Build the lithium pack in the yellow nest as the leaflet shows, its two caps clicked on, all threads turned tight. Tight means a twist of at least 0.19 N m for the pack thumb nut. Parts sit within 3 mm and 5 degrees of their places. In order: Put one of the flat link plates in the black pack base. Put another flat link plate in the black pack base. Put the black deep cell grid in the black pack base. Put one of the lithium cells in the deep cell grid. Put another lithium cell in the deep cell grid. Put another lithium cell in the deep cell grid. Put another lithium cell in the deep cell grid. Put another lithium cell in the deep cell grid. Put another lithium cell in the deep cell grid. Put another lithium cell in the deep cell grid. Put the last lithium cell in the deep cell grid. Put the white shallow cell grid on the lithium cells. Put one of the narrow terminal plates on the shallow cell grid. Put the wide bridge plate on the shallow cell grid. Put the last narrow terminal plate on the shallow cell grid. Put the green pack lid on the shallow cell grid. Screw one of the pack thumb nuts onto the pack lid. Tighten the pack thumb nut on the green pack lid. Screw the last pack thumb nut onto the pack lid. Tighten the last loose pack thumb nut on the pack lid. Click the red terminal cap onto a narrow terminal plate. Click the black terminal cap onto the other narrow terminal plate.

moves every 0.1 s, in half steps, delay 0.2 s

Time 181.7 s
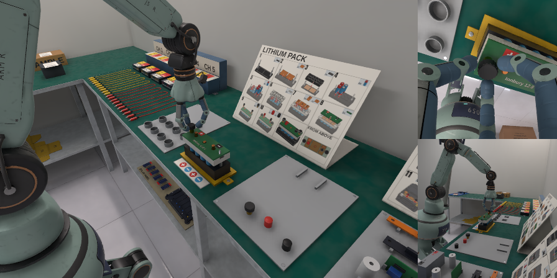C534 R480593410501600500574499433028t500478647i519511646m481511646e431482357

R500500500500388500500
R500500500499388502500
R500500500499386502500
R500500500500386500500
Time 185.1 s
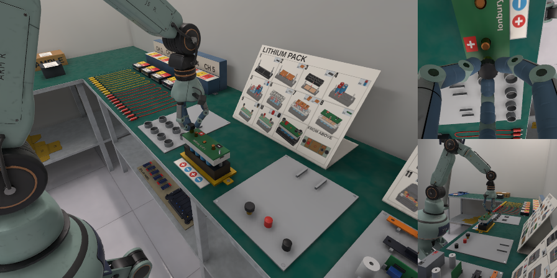C534 R480593410500600500402500522019t500483647i516509646m486509646e431482357

R500500500500612500500
R498500499500612500500
R498500499500612500500
R498500499500614500500
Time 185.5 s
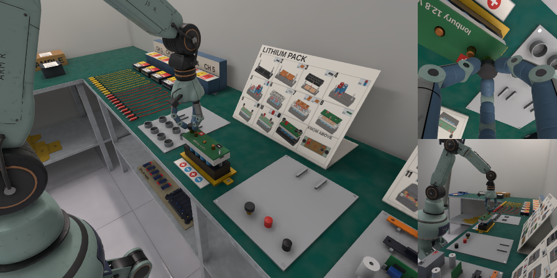C534 R481593410500600500451500587019t500483647i515509646m485508646e431482357

R499500502500612500500
R499500502500610500500
R499500502501612498500
R499500502501612498500
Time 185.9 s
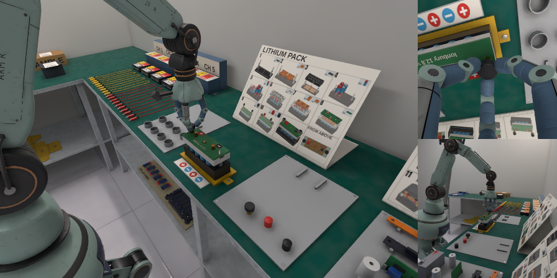C534 R480593409500600500533500594019t500483647i515509646m485508646e431482357

R499500502500614500500
R499500502500612500500
R499500502501614498500
R499500502501614498500
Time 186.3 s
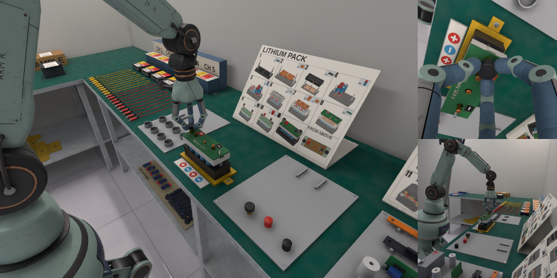C534 R480593409500600499592500538019t500483647i515510646m485508646e431482357

R499500502501612498500
R500500500501612498500
R500500500500614500500
R502500501502612501500
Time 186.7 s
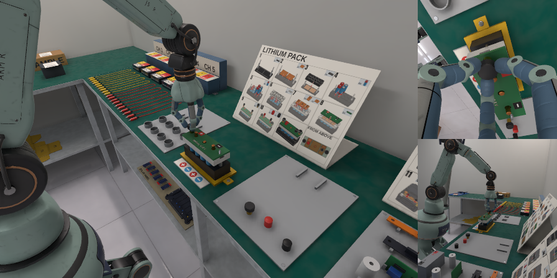C534 R480593409501600500590499456019t500483646i515510646m485509646e431482357

R502500501501614498500
R500500500501614498500t500511495i489491494m513493493
R500500500500612500500
R500500500500614500500
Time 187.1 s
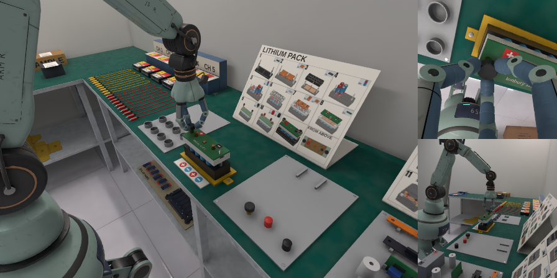C534 R480593409501600500527500404019t500483647i515510646m485509646e431482357

R500500500500608500500
R500500500500564500500
R500500500500524500500
hold
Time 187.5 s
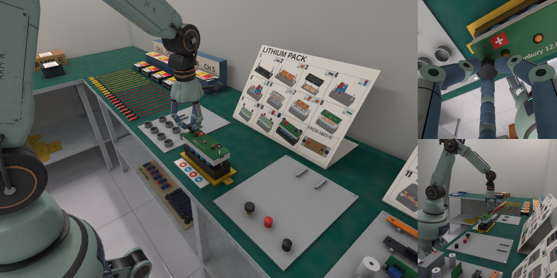C534 R480593410500600501451501413019t500483647i516509646m486509646e431482357

hold
Rt500508496i491494495m509494495
Rt500503499i497498499m503498499
Rt500499500i501500500m499501500
Rt500497500i503501500m497502500
Rt500497500i503502500m497502500
hold
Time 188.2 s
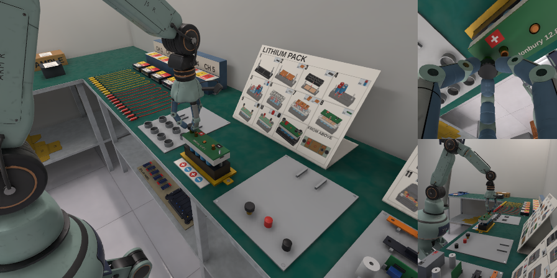C534 R480593410501600500447501415023t500481647i517510646m484510646e431482357

Rt500498500i500501500
Rm499500500
R500500500500492500500i500499500m499500500
R500500500500452500500m499500500
